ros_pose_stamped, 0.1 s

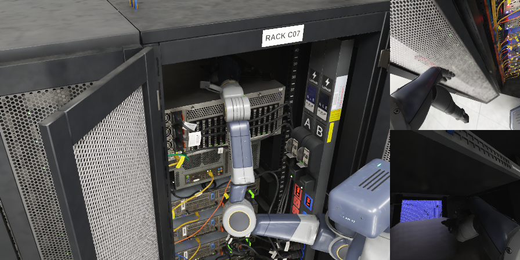R 567 -430 1821, 76 -58 -29, -19 -62 76, 7, tips 15 31 124, 15 61 125, 7 45 63, -10 42 56, -22 42 51. L 328 212 1427, 0 0 -100, -100 0 0, 96, tips 15 12 123, 21 -106 124, 4 -106 125, -13 -107 122, -28 -104 102. Camera 150 646 2252, 35 -79 -50, -92 -39 -3
right_pose: {position: {x: 0.5672, y: -0.4297, z: 1.8210}, orientation: {x: 0.797, y: 0.106, z: 0.419, w: 0.422}}
right_gripper: {position: 0.0067}
right_thumb: {thumb_x: 0.0150, thumb_y: 0.0313, thumb_z: 0.1235}
right_index: {index_x: 0.0155, index_y: 0.0611, index_z: 0.1254}
right_middle: {middle_x: 0.0066, middle_y: 0.0448, middle_z: 0.0626}
right_ring: {ring_x: -0.0104, ring_y: 0.0424, ring_z: 0.0559}
right_little: {little_x: -0.0220, little_y: 0.0418, little_z: 0.0510}
left_pose: {position: {x: 0.3276, y: 0.2119, z: 1.4271}, orientation: {x: 0.707, y: -0.707, z: 0.000, w: 0.001}}
left_gripper: {position: 0.0960}
left_thumb: {thumb_x: 0.0150, thumb_y: 0.0119, thumb_z: 0.1231}
left_index: {index_x: 0.0211, index_y: -0.1056, index_z: 0.1242}
left_middle: {middle_x: 0.0040, middle_y: -0.1062, middle_z: 0.1253}
left_ring: {ring_x: -0.0126, ring_y: -0.1069, ring_z: 0.1215}
left_little: {little_x: -0.0282, little_y: -0.1043, little_z: 0.1022}

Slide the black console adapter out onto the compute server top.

right_pose: {position: {x: 0.5625, y: -0.4091, z: 1.8002}, orientation: {x: 0.826, y: 0.062, z: 0.402, w: 0.390}}
right_gripper: {position: 0.0000}
right_thumb: {thumb_x: 0.0211, thumb_y: 0.0716, thumb_z: 0.1022}
right_index: {index_x: 0.0248, index_y: 0.0187, index_z: 0.0998}
right_middle: {middle_x: 0.0066, middle_y: 0.0448, middle_z: 0.0625}
right_ring: {ring_x: -0.0106, ring_y: 0.0426, ring_z: 0.0556}
right_little: {little_x: -0.0216, little_y: 0.0418, little_z: 0.0509}
left_pose: {position: {x: 0.3276, y: 0.2118, z: 1.4272}, orientation: {x: 0.707, y: -0.707, z: 0.000, w: 0.001}}
